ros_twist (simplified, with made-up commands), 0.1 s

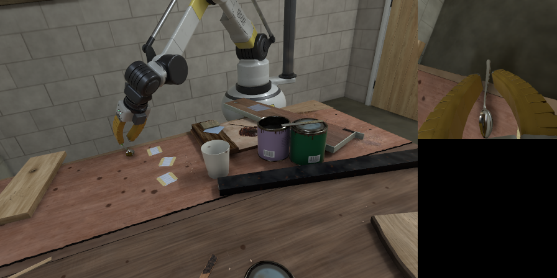R 471 -536 30, -31 -50 -81, -64 74 -21, 17. Camera 1203 -249 380, -88 -1 -47, 6 99 -12

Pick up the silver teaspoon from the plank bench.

twist: {linear: {x: -0.043, y: 0.002, z: -0.006}, angular: {x: -0.14, y: -0.66, z: 0.13}}
gripper: {position: 0.017}
